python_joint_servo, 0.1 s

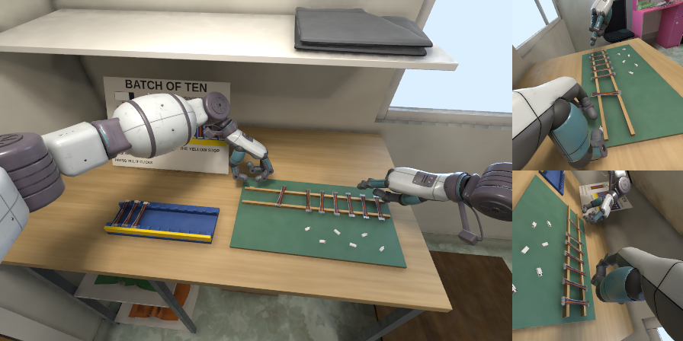R joints 120 83 -122 119 54 -16 -3, 633 -375 88, 41 -10 -91, 57 80 17, 0, tips 44 96 117, 40 136 149, 7 50 81. L joints 96 27 -87 70 115 -68 -48, 733 15 39, -32 2 -95, -4 100 4, 9, tips 24 -37 133, 26 -80 135, 9 -54 92. Torso joints 469. Base. Head 0 46. Camera 203 0 631, 70 0 -72, 0 -100 0
right.servo_j([2.092, 1.440, -2.137, 2.075, 0.942, -0.287, -0.044])
right.gripper.move(0.000)
right.move_thumb(0.044, 0.096, 0.117)
right.move_index(0.040, 0.136, 0.149)
right.move_middle(0.007, 0.050, 0.081)
left.servo_j([1.675, 0.479, -1.520, 1.227, 2.011, -1.189, -0.846])
left.gripper.move(0.009)
left.move_thumb(0.024, -0.037, 0.133)
left.move_index(0.026, -0.080, 0.135)
left.move_middle(0.009, -0.054, 0.092)
torso.move(0.469)
base.move(0.000, 0.000, 0.000)
head.move(-0.001, 0.798)

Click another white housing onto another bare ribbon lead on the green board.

right.servo_j([2.091, 1.441, -2.137, 2.076, 0.938, -0.287, -0.041])
right.move_index(0.041, 0.136, 0.149)
right.move_middle(0.007, 0.050, 0.080)
left.servo_j([1.650, 0.452, -1.496, 1.144, 2.096, -1.262, -1.022])
left.gripper.move(0.010)
left.move_thumb(0.025, -0.036, 0.134)
left.move_index(0.027, -0.080, 0.135)
